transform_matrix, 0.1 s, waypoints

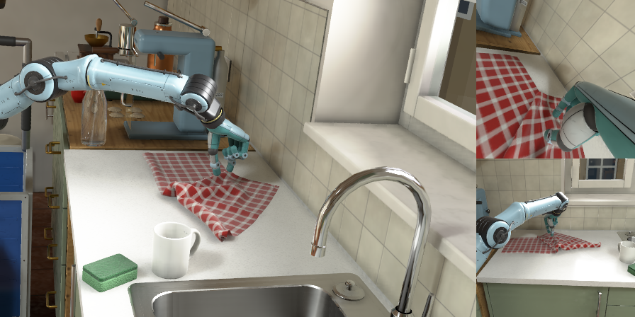R 618 790 64, 3 4 -100, -50 86 2, 15, tips 18 33 148, 18 80 149, 8 52 89, -12 48 78, -26 46 71. Camera 2249 284 711, -89 30 -34, 28 95 11
matrix: -0.863 -0.503 0.035 0.618 -0.502 0.864 0.043 0.790 -0.052 0.020 -0.998 0.064; gripper: 0.015; thumb: 0.018 0.033 0.148; index: 0.018 0.080 0.149; middle: 0.008 0.052 0.089; ring: -0.012 0.048 0.078; little: -0.026 0.046 0.071

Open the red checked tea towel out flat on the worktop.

matrix: -0.966 -0.158 0.205 0.709 -0.155 0.987 0.030 0.773 -0.207 -0.003 -0.978 0.073; index: 0.018 0.079 0.149; middle: 0.007 0.052 0.088; ring: -0.012 0.048 0.079; little: -0.024 0.047 0.071
